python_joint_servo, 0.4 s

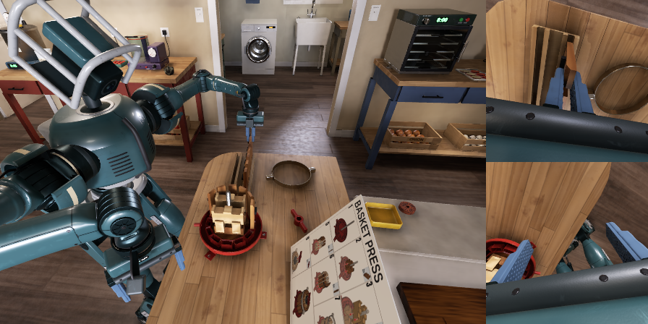R joints 134 61 -124 118 -70 85 85, 385 -272 1003, 1 1 -100, -57 -82 -1, 106. L joints 112 93 -108 118 -89 94 -49, 335 429 926, 0 0 -100, 96 27 0, 11. Torso joints 342. Base. Camera 665 -440 1504, -31 73 -61, 93 38 -2
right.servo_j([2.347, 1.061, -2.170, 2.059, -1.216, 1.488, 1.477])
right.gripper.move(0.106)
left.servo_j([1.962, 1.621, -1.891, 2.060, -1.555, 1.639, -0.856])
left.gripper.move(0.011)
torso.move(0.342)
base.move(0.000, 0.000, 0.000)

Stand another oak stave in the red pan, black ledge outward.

left.servo_j([1.993, 1.692, -1.821, 2.138, -1.527, 1.735, -0.826])
left.gripper.move(0.000)
